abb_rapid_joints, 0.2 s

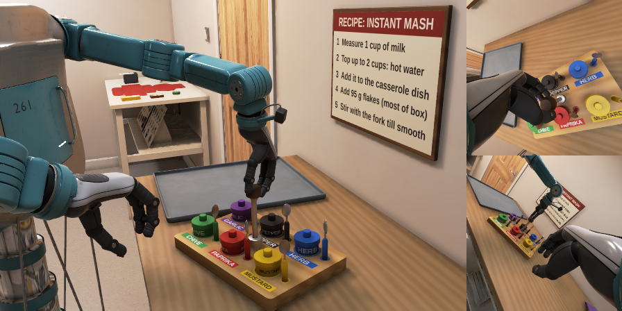R joints 64 75 -73 96 133 -41 -67, 476 -302 233, 18 30 -94, 47 81 34, 28, tips 15 26 125, 24 68 125, 6 69 125. L joints 82 -2 -84 35 70 -90 108, 580 58 166, -21 -42 -88, -27 -84 46, 31, tips 15 -25 124, 24 -70 125, 6 -70 125. Torso joints 384. Base. Camera 762 -817 530, -24 92 -31, 97 23 -5
T_ROB_R: MoveAbsJ [63.9,74.8,-72.7,96.5,133.0,-41.4,-67.3], vmax, fine, tool0;
T_ROB_R: g_MoveTo 27.7;
T_ROB_R: Set_thumb [15.1,25.5,124.6];
T_ROB_R: Set_index [24.3,67.7,124.9];
T_ROB_R: Set_middle [5.9,68.8,125.2];
T_ROB_L: MoveAbsJ [82.1,-2.2,-83.9,34.7,70.0,-90.1,107.7], vmax, fine, tool0;
T_ROB_L: g_MoveTo 30.7;
T_ROB_L: Set_thumb [14.7,-24.7,124.1];
T_ROB_L: Set_index [24.0,-70.4,125.1];
T_ROB_L: Set_middle [6.0,-70.4,125.0];
Set_torso [383.7];
Set_base [0.0,0.0,0.0];

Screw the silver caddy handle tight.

T_ROB_R: Set_thumb [14.9,25.4,124.6];
T_ROB_L: MoveAbsJ [82.3,-2.0,-84.2,34.8,69.5,-88.6,98.3], vmax, fine, tool0;
T_ROB_L: g_MoveTo 15.7;
T_ROB_L: Set_thumb [16.7,-39.7,121.1];
T_ROB_L: Set_index [23.0,-62.4,124.1];
T_ROB_L: Set_middle [6.0,-62.4,123.0];
Set_base [0.2,0.0,0.0];
